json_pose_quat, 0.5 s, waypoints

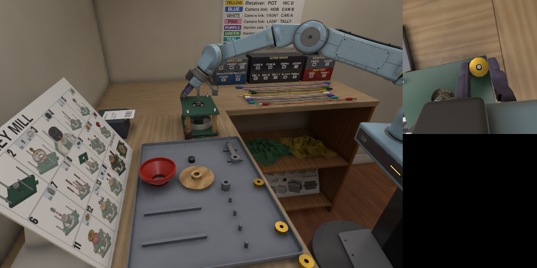R 857 -166 118, 61 13 -78, 21 -98 0, 27. Camera 711 713 451, 8 -86 -50, -100 -9 0
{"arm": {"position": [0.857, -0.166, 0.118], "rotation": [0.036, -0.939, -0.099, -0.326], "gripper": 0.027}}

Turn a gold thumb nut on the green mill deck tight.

{"arm": {"position": [0.861, -0.165, 0.119], "rotation": [-0.016, -0.943, 0.049, -0.328], "gripper": 0.042}}
